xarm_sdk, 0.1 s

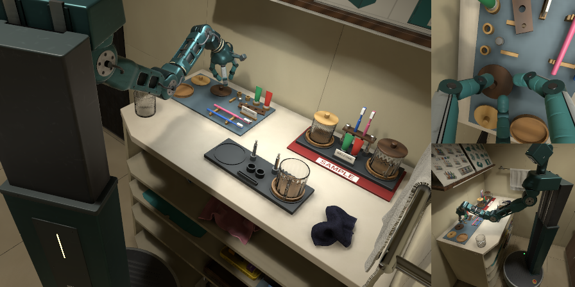R 672 -239 103, 16 -17 -97, -68 69 -24, 34, tips 0 -25 152, 22 13 153, -22 13 152. Base. Camera -616 -427 821, 77 12 -63, 22 -97 8
arm.set_servo_cartesian([671.9, -239.5, 102.9, -166.4, -0.5, -135.7])
arm.set_gripper_position(194)
arm.move_thumb(0.0, -24.9, 152.5)
arm.move_index(22.0, 12.7, 152.5)
arm.move_middle(-21.8, 12.6, 152.3)
base.move(0.0, 0.0, 0.0)

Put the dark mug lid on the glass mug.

arm.set_servo_cartesian([707.3, -222.8, 81.6, -165.7, 0.2, -132.0])
arm.set_gripper_position(195)
arm.move_thumb(0.0, -24.7, 152.0)
arm.move_index(22.2, 12.7, 152.6)
arm.move_middle(-21.8, 12.8, 152.2)
